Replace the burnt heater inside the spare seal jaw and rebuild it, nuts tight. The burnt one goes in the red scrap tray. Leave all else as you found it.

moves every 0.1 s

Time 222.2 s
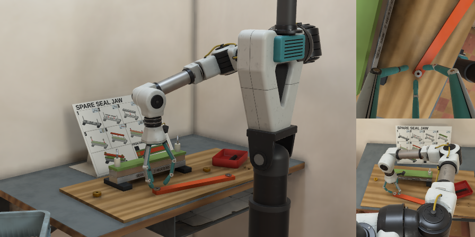C512 R481657693504600502554500416046t500471699i525515699m475515699e545556743

R501508500
R503507500e501502500
R504505501e503499502
R504502501
R504500501
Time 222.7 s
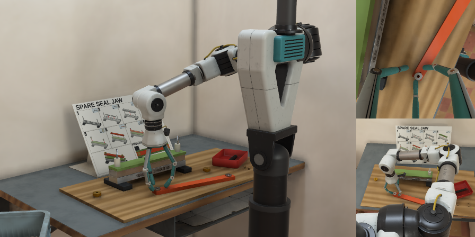C512 R482660694505600502550500413046t500471699i525515699m475515699e545557743

R505499501
R505499501
R504499502
R503499501
hold
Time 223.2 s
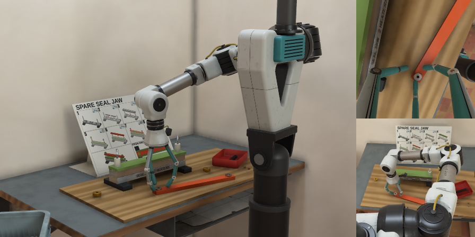C512 R483660695505600502550500414047t500471699i525515699m473515700e546556744

Rm503499500
hold
Rm504499500
Rm505498499
hold
R502500500m506498499
R503500500m507498499
R504500501
R505500501m508498499
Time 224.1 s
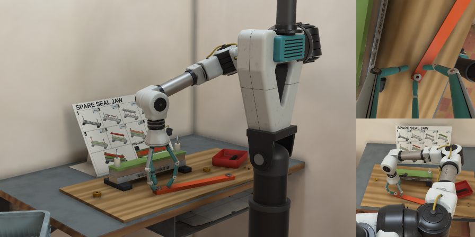C512 R484660695504600502550500414048t500471699i525515699m471515700e547556744

Rm509498499
hold
Rm510498498
hold
hold
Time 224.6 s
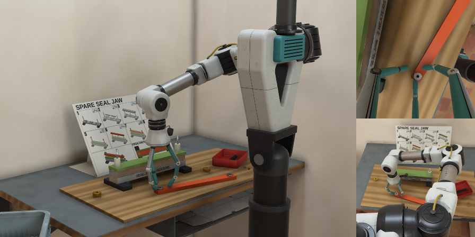C512 R485660696504600502550500413046t500471699i525515699m474514699e548556745

Rm509499499
Rm508499499
hold
R501498499
R501497499
R501496499
R502496500m506500499
